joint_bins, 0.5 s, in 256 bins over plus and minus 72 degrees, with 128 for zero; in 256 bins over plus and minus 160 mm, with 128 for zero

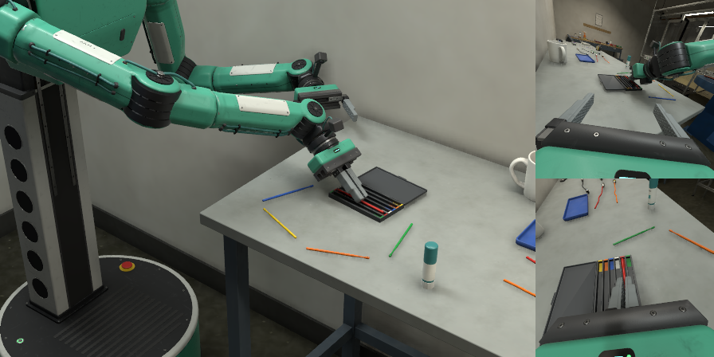R joints 71 -13 -105 49 -155 67 98, 761 143 26, 79 -13 -60, -16 -99 0, 4. L joints -8 16 20 106 92 -54 112, 554 342 68, 80 -59 -10, -59 -81 5, 110. Torso joints 702. Camera 1593 -1288 1068, -52 68 -52, 80 60 -1

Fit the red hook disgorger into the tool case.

130 128 125 129 131 128 130 57 128 128 128 128 128 128 128 255 127
